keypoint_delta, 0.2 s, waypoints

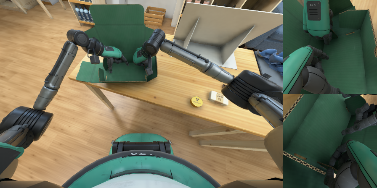R 20 423 401, 35 87 36, -93 27 25, 0, tips 16 37 105, 20 52 103, 6 45 62, -10 43 55, -22 42 50. L -127 406 367, 0 100 1, -87 1 -49, 59, tips 17 1 126, 16 -101 125, 6 -43 74, -10 -40 66, -22 -39 59. Base. Head 0 50. Camera 457, 0 90 44, 100 0 0

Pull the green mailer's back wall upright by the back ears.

R501514500504500497504500497t504521487i502486494m500500500r500500500l500500500 L500465502491501493509501503t498510497i499497499m500500500r500500500l500500500 B500500500 E501500
